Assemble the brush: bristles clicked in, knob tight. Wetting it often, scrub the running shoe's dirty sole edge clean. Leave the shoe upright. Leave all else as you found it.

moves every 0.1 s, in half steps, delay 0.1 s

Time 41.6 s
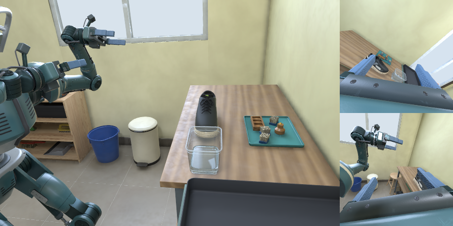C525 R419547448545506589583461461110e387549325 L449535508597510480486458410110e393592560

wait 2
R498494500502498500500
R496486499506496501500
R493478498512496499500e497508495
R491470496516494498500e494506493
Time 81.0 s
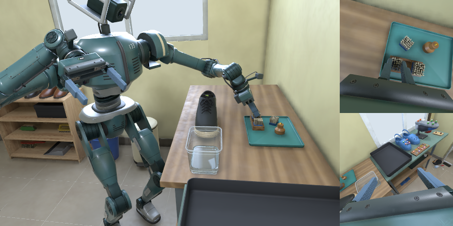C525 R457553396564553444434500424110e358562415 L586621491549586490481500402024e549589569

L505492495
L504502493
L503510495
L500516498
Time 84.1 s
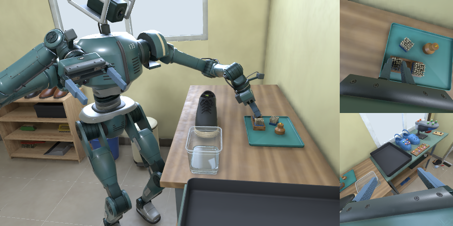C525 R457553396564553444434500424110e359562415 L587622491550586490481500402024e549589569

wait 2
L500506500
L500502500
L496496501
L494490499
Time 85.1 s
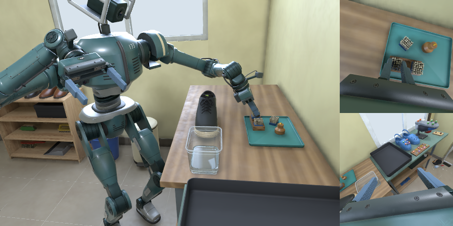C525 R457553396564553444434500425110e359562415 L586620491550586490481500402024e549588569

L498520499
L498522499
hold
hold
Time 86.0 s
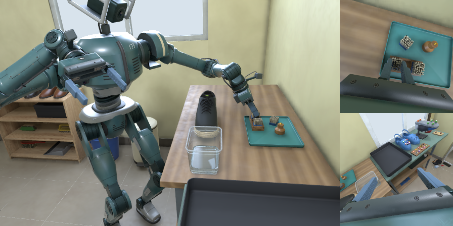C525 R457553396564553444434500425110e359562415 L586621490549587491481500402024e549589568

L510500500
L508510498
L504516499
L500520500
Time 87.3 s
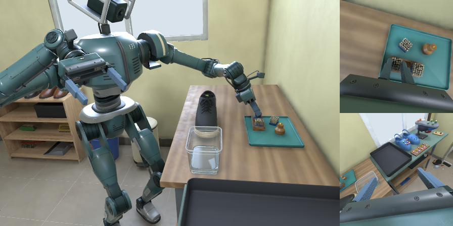C525 R457553396564553444434500425110e359562415 L587620490549587491481500402024e549588568

hold
hold
hold
L500502500500502500500
L502504500500504500500
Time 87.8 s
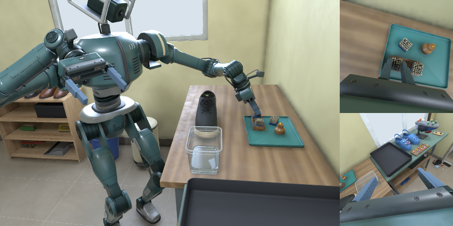C525 R457553396564553444434500424110e359562415 L587619490549587490481500402024e549588568

L502508500500504500500
L502512500500504500500
L502514500
L502518501
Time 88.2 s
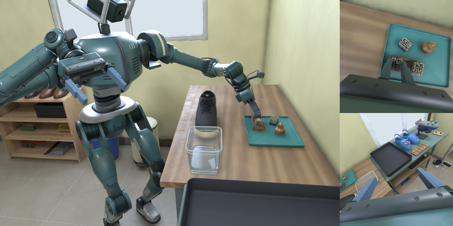C525 R457553396564553444434500425110e358562415 L587620490549586489478500403024e549588569

L502520501
L502522501
L502524501
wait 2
L502520501
L502514501
L502508500
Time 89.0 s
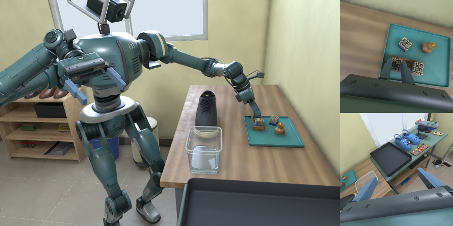C525 R457553396564553444434500425110e358562415 L587620490549586488478500403024e549588569

L502502500
hold
L504502501
L502506501
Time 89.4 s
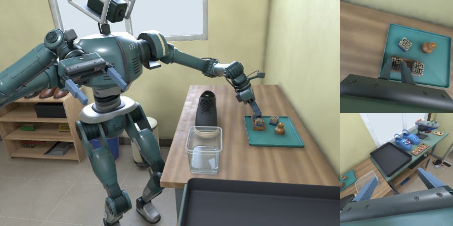C525 R457553396564553444434500425110e359562415 L587620490549587489478500403024e549588569

L500510500
L500510500
L500508500
hold
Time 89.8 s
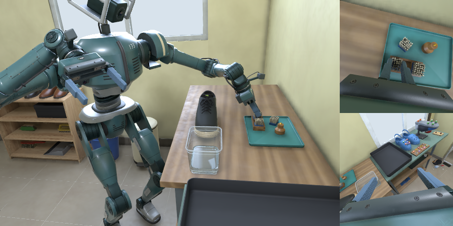C525 R457553396564553444434500424110e359562415 L587622490549586489478500403024e549588569

hold
L500512500
L500518500
L500530500
L500542500
L500550500
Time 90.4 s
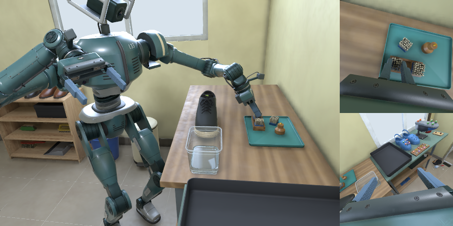C525 R457553396564553444434500424110e358562415 L587622490550586488478500402024e549589569

L500554500
L500544500
L500530500
L500510500
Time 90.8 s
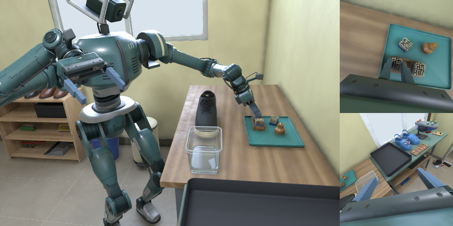C525 R456553396564553444434500424110e358562415 L588622490551585488478499402024e549589570

L500492500
L498484500
L498478500
L500486500
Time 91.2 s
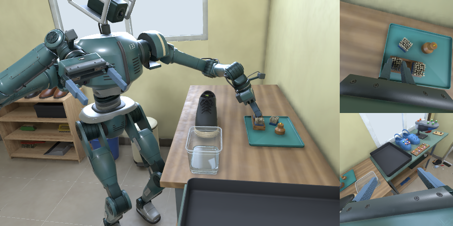C525 R457553396564553444434500425110e359562414 L587620490548587489478500403024e549588569

hold
hold
hold
L500502500
L500506500
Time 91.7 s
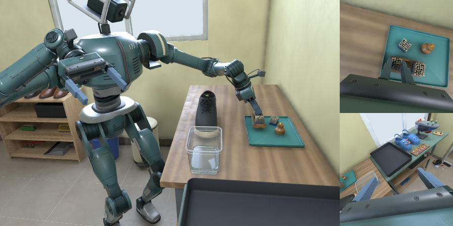C525 R457553396564553444434500425110e359562415 L588619490549587489478500403024e549588569

L500512500
L500514500
L500512500
L500508500
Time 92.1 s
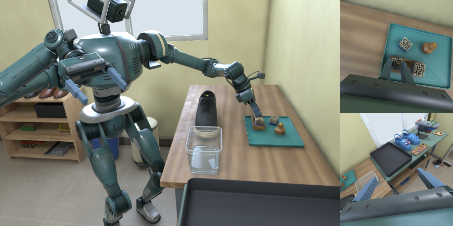C525 R457553396564553444434500424110e359562415 L588621490549587489478500403024e549588569

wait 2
L500502500
hold
L500502500500500500530
hold
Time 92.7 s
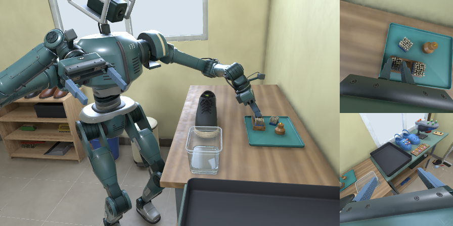C525 R457553396564553444434500425110e359562415 L588622490549587489478500403024e549588569

L500502500
hold
hold
hold
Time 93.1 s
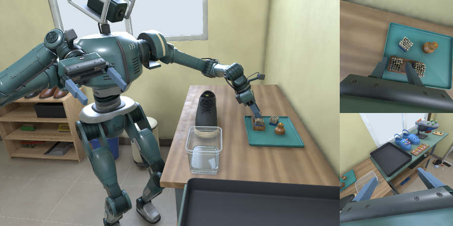C525 R457553396564553444434500425110e358562415 L588622490549586489478500403054e549588569

L500494500
L500480500
L502464500500502500500
L507454496500506498500
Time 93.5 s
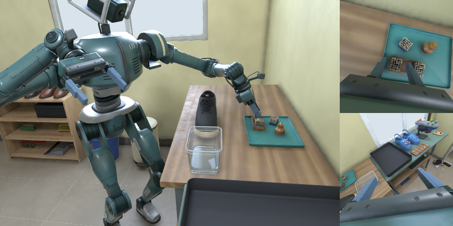C525 R457553396564553444434500425110e359562415 L588619490549587489478500403054e550587569

L518460491497514495500
L527476485496524491500
L535492481495532489500
L540500478495534489500
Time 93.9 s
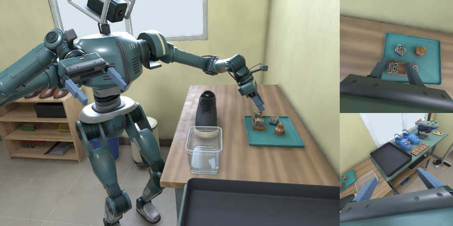C525 R457553396564553444434500424110e359562415 L592612487551584480465499406054e550584571

L540504478493534489500
L538504478493534489500
L533502484495528489500
L522502488496520491500
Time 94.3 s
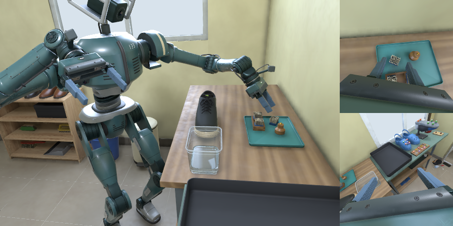C525 R457553396564553444434500424110e358562415 L600613483550579464442499418054e550584573

L511502493497512495500
hold
L502500500
hold
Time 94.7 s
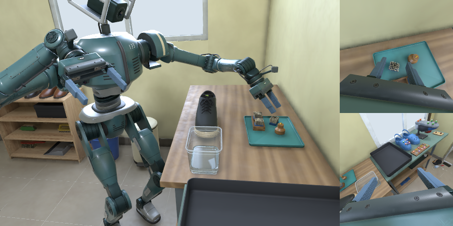C525 R457553396564553444434500425110e358562415 L603613481550576459437500423054e550584574

hold
L500508500500502500500
L498518500500504500500
L498532500500506500500
L498540500
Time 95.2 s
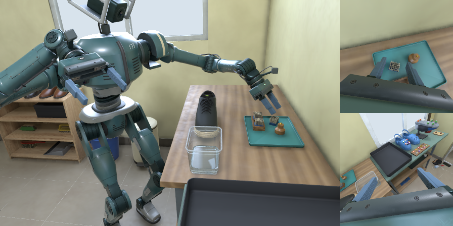C525 R457553396564553444434500425110e358562415 L602615481549576458435500424054e550584574

L500540500500502500500
L500534500
L500524500
L500512500
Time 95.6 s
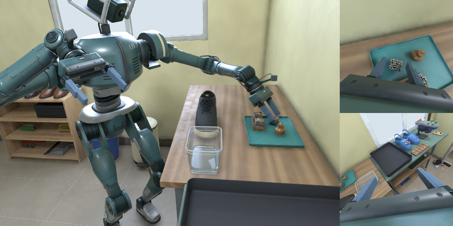C525 R457553396564553444434500425110e358562415 L602624482548576457434500425054e549587575

hold
L500502500
hold
hold
L500500500500500500460
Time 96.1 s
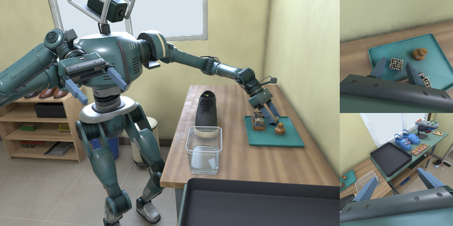C525 R457553396564553444434500425110e358562415 L602625481548576457434500425054e548587575

L500500500500500500460
L500500500500500500460
L500500500500500500461
hold
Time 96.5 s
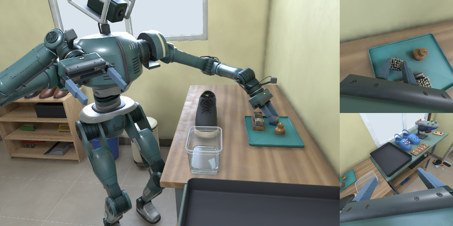C525 R457553396564553444434500425110e358562415 L602625481548576457434500425030e548587575

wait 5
L500498500
L500492500
L500482500
L498464500500502500500
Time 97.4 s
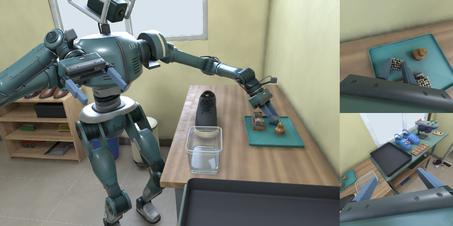C525 R457553396564553444434500425110e358562415 L602624481548576457434500425029e549586575

L498448500500504502500
L495448503500510502500
L491460504500518500500
L487478505500528500500
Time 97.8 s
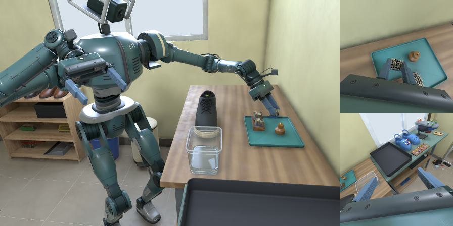C525 R457553396564553444434500425110e359562415 L601614482546577455430500429029e550582577

L485492506500534500500
L483500508500536500500
L483500508500534500500
L482498509500534500500
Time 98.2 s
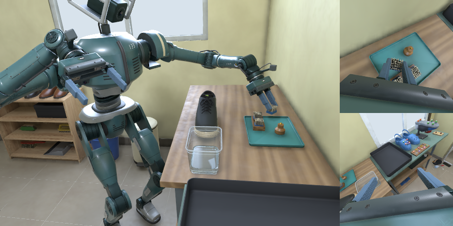C525 R457553396564553444434500424110e358562415 L598612483533577445414500448029e549579583

L482498509500536500500
L482498511498536500500
L482498509498536500500
L482498511500536500500
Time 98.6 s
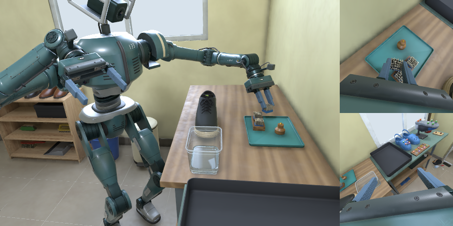C525 R457553396564553444434500424110e358562415 L594612486518576438404500472029e549577586

L480498511502538500500
L480500511500538500500
L480500509500536500500
L482500511500534500500
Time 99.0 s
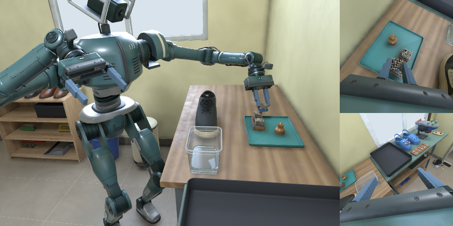C525 R457553396564553444434500425110e358562415 L590612488500576435400500500029e549577586

L484498510500532500500
L487500507500524500500
L491500504500516500500
L497500503500508500500
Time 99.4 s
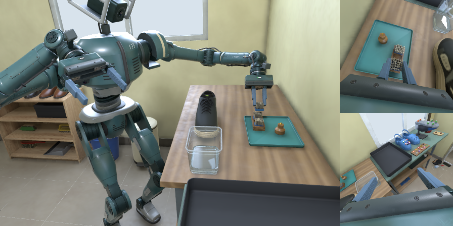C525 R457553396564553444434500425110e358562415 L587612490487576437402500520029e549578584

hold
L500500500
hold
L500500498
L498502492
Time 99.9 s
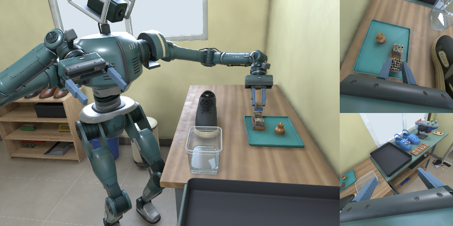C525 R457553396564553444434500425110e358562415 L586611490485576437403500522029e549578584

L495504481502502500500
L492510469
L490514461500502500500
L492524469
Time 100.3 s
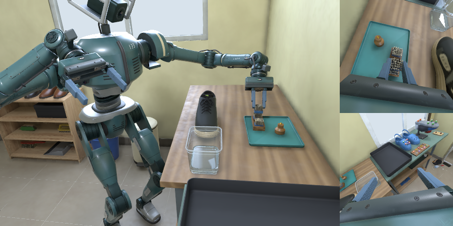C525 R457553396564553444434500425110e359562415 L585613484485577438403500524029e550580579

L495530481
L498528490
L499520496
L500510500
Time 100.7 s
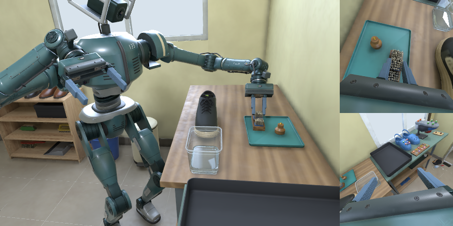C525 R457553396564553444434500424110e359562415 L584619481485577438403500524029e550583577

hold
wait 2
L500502502
L500506502
L502512500
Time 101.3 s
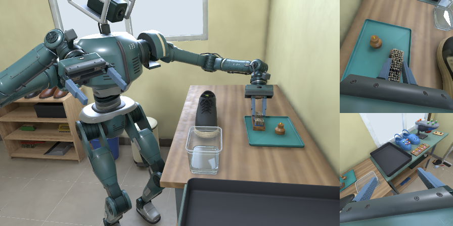C525 R457553396564553444434500424110e359562415 L584619481485577438403500524029e549583577

L500514500
L500512500
L500512500
L500512500
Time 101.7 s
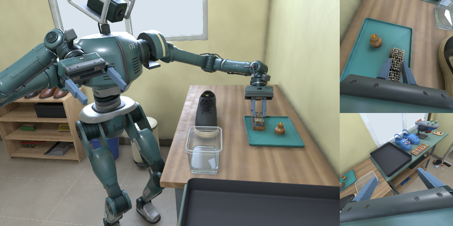C525 R457553396564553444434500425110e358562415 L584622482485577438403500524029e549584577

hold
hold
L500508500
L500516500
L500526500
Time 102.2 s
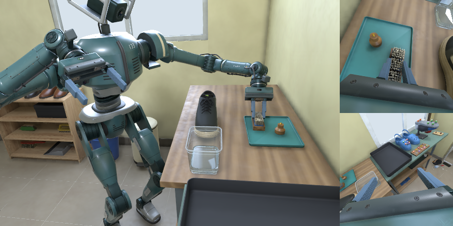C525 R457553396564553444434500425110e358562415 L584622481485576437403500524029e549584577

L500538500
L500548500
L500552500
L500542500
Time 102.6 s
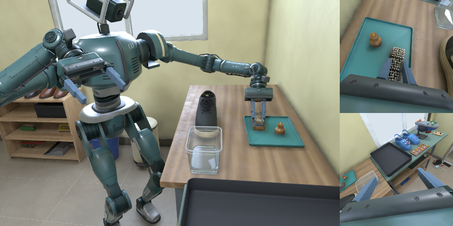C525 R456553396564553444434500424110e358562415 L584622481485575436403501524029e549585577

L500528500
L500508500
L500490500
L500480500
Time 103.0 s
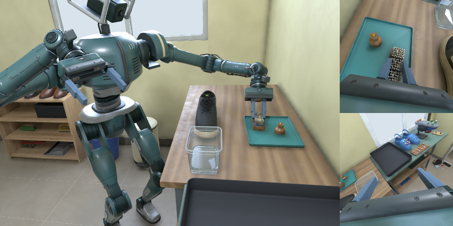C525 R457553396564553444434500425110e359562415 L584622481484576437403500524029e549584577

L498476500
L498486500
hold
hold
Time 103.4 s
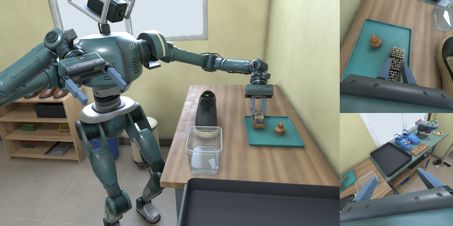C525 R457553396564553444434500424110e359562415 L584619481485577438403500524029e550583577

hold
L500486500
L500470500
L502456493500496500500
L502454485500488500500
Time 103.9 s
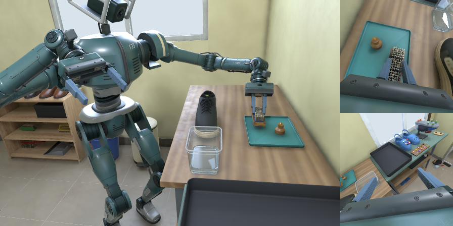C525 R457553396564553444434500424110e359562415 L584615481485577438403500523029e550581577

L501464471500478500500
L503478462498470500500
L505490455500466500500
L505496453500464500500
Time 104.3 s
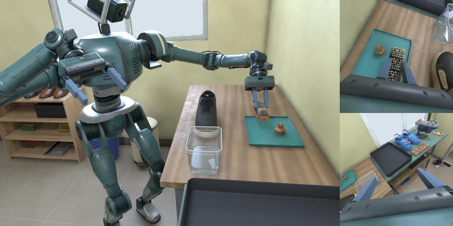C525 R457553396564553444434500425110e359562415 L585608476494577436400500509029e551580575

L505496453500464500500
L505496455500464500500
L505496455500464500500
L505496455498464500500
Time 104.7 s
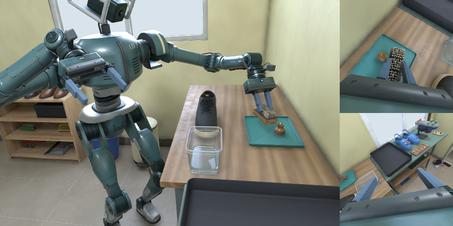C525 R457553396564553444434500425110e359562415 L586607465513577437402500479029e552582566

L504496458498464500500
L505496460500466500500
L503498470500474500500
L503496481500484498500
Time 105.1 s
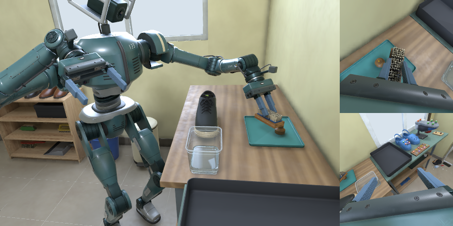C525 R457553396564553444434500425110e359562415 L587606456529576442411500455029e552584557

L500498492500492498500
L500500498500498500500
hold
hold
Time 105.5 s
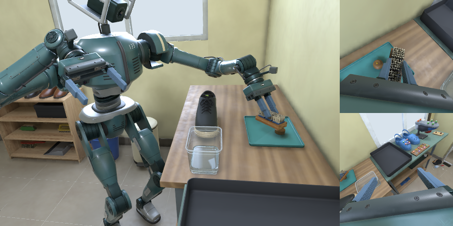C525 R457553396564553444434500424110e359562415 L587606454532576444413500450029e552584556

hold
L505500503
L515500509
L527502516
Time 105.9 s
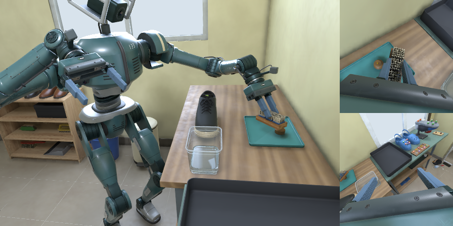C525 R457553396564553444434500425110e359562415 L588606454532576444413500450029e552584556

L536504520
L538504521
L541504523
L534508520
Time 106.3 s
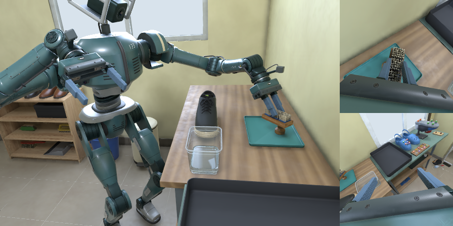C525 R457553396564553444434500425110e358562415 L595607459532576444413500451029e552583558

L524510515
L514510507
L505506503
L500504500
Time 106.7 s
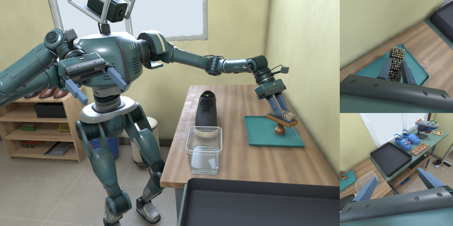C525 R457553396564553444434500425110e358562415 L600609461532576444413500451029e552583559

L500502500
hold
hold
L500504500
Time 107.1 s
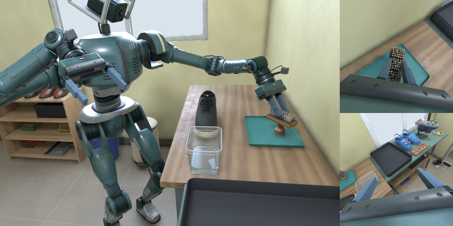C525 R457553396564553444434500425110e358562415 L600610461532576444413500451029e552583559

L500508500
L500510500
L500510500
hold
